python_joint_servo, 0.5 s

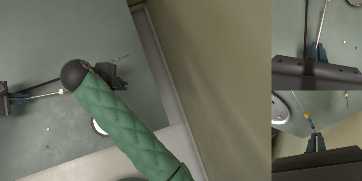R joints 45 -14 -66 50 13 -108 135, 757 224 863, 10 -53 -84, 98 18 0, 7. L joints -1 53 -14 89 80 -63 -67, 632 546 823, 20 -45 -87, -91 -41 0, 7. Torso joints 931. Camera 688 167 1677, 8 1 -100, 25 -97 1
right.servo_j([0.785, -0.246, -1.158, 0.878, 0.224, -1.876, 2.354])
right.gripper.move(0.007)
left.servo_j([-0.013, 0.925, -0.251, 1.550, 1.390, -1.099, -1.176])
left.gripper.move(0.007)
torso.move(0.931)

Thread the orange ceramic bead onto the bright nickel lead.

right.servo_j([0.786, -0.253, -1.158, 0.871, 0.223, -1.875, 2.355])
right.gripper.move(0.004)
left.servo_j([-0.014, 0.925, -0.250, 1.550, 1.391, -1.099, -1.176])
left.gripper.move(0.000)
